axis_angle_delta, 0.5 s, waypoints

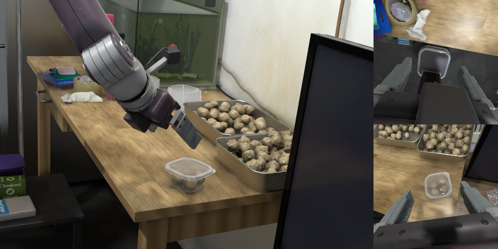R 514 -504 131, 68 29 -68, 40 -92 0, 94. L 448 40 233, 0 0 -100, 0 -100 0, 94. Camera 138 -1291 454, 43 84 -33, 90 -43 9

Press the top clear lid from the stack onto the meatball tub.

done
